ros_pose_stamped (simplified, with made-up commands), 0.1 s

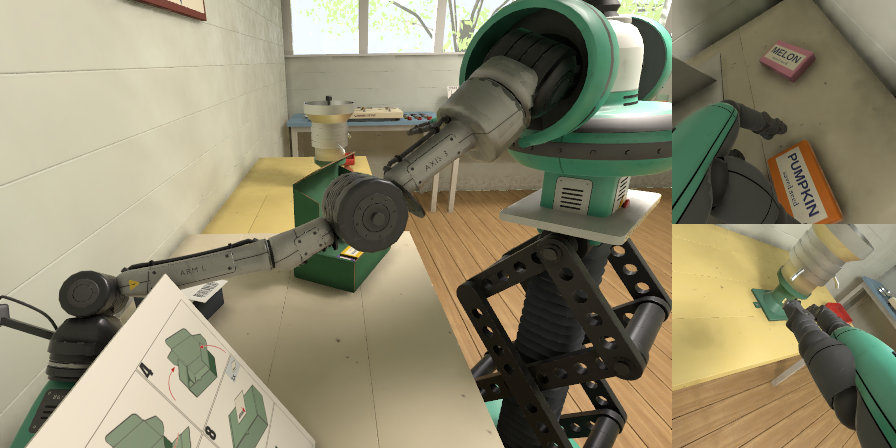R 445 -212 214, 20 -1 -98, 98 -4 20, 29, tips 55 104 74, 27 143 97, 4 153 102, -18 145 98, -40 123 85. L 195 850 40, 11 13 -99, 78 -62 1, 96, tips 15 12 123, 24 -102 126, 6 -106 125, -10 -41 66, -21 -39 59. Base. Camera -207 792 470, 68 -62 -40, -68 -74 -1
right_pose: {position: {x: 0.4451, y: -0.2121, z: 0.2136}, orientation: {x: 0.719, y: 0.688, z: 0.068, w: 0.073}}
right_gripper: {position: 0.0290}
right_thumb: {thumb_x: 0.0553, thumb_y: 0.1041, thumb_z: 0.0742}
right_index: {index_x: 0.0269, index_y: 0.1431, index_z: 0.0965}
right_middle: {middle_x: 0.0043, middle_y: 0.1532, middle_z: 0.1021}
right_ring: {ring_x: -0.0175, ring_y: 0.1447, ring_z: 0.0978}
right_little: {little_x: -0.0401, little_y: 0.1230, little_z: 0.0847}
left_pose: {position: {x: 0.1950, y: 0.8496, z: 0.0400}, orientation: {x: -0.898, y: -0.433, z: -0.077, w: 0.033}}
left_gripper: {position: 0.0960}
left_thumb: {thumb_x: 0.0153, thumb_y: 0.0119, thumb_z: 0.1231}
left_index: {index_x: 0.0236, index_y: -0.1018, index_z: 0.1256}
left_middle: {middle_x: 0.0063, middle_y: -0.1061, middle_z: 0.1254}
left_ring: {ring_x: -0.0098, ring_y: -0.0406, ring_z: 0.0658}
left_little: {little_x: -0.0210, little_y: -0.0394, little_z: 0.0595}
base: {forward: 0.0000, left: 0.0000, turn_left: 0.000}

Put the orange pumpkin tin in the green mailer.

right_pose: {position: {x: 0.4452, y: -0.2123, z: 0.2135}, orientation: {x: 0.719, y: 0.688, z: 0.068, w: 0.073}}
right_gripper: {position: 0.0288}
right_thumb: {thumb_x: 0.0560, thumb_y: 0.1036, thumb_z: 0.0747}
right_index: {index_x: 0.0272, index_y: 0.1428, index_z: 0.0970}
right_middle: {middle_x: 0.0046, middle_y: 0.1531, middle_z: 0.1026}
right_ring: {ring_x: -0.0171, ring_y: 0.1440, ring_z: 0.0984}
right_little: {little_x: -0.0403, little_y: 0.1228, little_z: 0.0846}
left_pose: {position: {x: 0.1951, y: 0.8497, z: 0.0266}, orientation: {x: -0.898, y: -0.432, z: -0.078, w: 0.034}}
left_gripper: {position: 0.0955}
left_thumb: {thumb_x: 0.0156, thumb_y: 0.0123, thumb_z: 0.1235}
left_index: {index_x: 0.0238, index_y: -0.1059, index_z: 0.1239}
left_middle: {middle_x: 0.0063, middle_y: -0.1063, middle_z: 0.1253}
left_little: {little_x: -0.0208, little_y: -0.0395, little_z: 0.0596}
base: {forward: -0.0001, left: -0.0002, turn_left: 0.000}
